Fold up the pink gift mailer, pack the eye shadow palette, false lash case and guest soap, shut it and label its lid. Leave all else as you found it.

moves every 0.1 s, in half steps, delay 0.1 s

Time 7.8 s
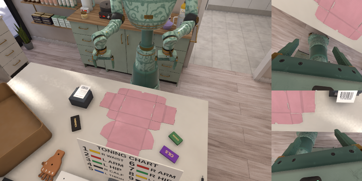C549 R448685465501600500400501505110e470631533 L549679454501600500400501506110e593625511

hold
R477480469489488514500 L501472480496500502500
R443450418475472537500 L502428446492502506500
R428424387466462551500e479492467 L505398428488504506500
R430408377464460555500e471490469 L507386428488504506500
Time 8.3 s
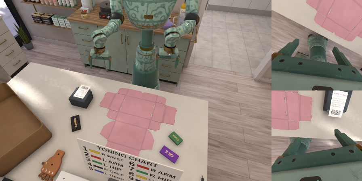C549 R440678454484598487402483493110e470630530 L549669447498600496400498507110e593624508

R442396382464462553500e475490471 L512384440490502504500
R452384386464462553500e477490471 L518380451492502502500
R464376393464464555500e475490473 L523378461492502502500e526450441
R476368397464466555500e475488475 L527374469494502500500e569420426
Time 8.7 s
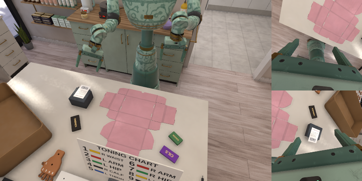C549 R429656428458579455421444476110e464628523 L552644434495599489401496509110e592617498

R487358403466466555500e473486473 L535372481496500498500e597390421
R501356412466468553500e473486475 L542378494498498498500e602368434
R513350422466468555500e473486475 L548378508502496496500e596364451
R523346431466468555500e471484475 L553380520504494496500e583364471
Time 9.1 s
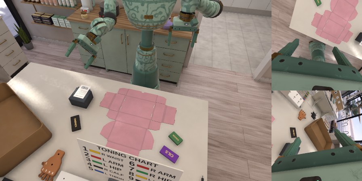C549 R427626408447545428455413479110e458625517 L560617430497599484400498509110e610595483

R536346441466468555500e471482477 L539414519504494498500e556400488
R548344448464468557500e469480475 L520460511e526452497
R562348458466470557500e469478475 Le506488500
R573350469466470559500e469476475 L500500500
